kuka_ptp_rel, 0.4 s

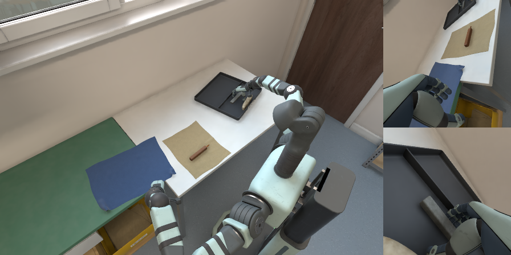R joints 119 66 31 59 25 -26 -81, 536 -583 798, 1 0 -100, 100 4 1, 57, tips 13 5 104, 18 75 105, 4 74 105, -10 76 102. L joints 150 77 44 120 58 -17 -86, 428 291 910, 0 1 -100, -71 70 0, 40, tips 13 -13 105, 17 -66 105, 3 -66 106, -11 -66 102. Torso joints 614. Base. Camera 44 553 1875, 41 -51 -76, -79 -62 -1

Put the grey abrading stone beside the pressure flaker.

R: PTP_REL {A1 -0.98, A2 -0.84, A3 0.30, A4 -1.20, A5 -0.49, A6 -0.70, A7 0.57}
R: GRIP(43.8)
R: SET_thumb({thumb_x 0.2, thumb_y 6.1, thumb_z 0.0})
R: SET_index({index_x -0.1, index_y -6.7, index_z 0.0})
R: SET_middle({middle_x 0.0, middle_y -6.7, middle_z 0.1})
R: SET_ring({ring_x 0.1, ring_y -6.0, ring_z 0.0})
L: GRIP(40.4)
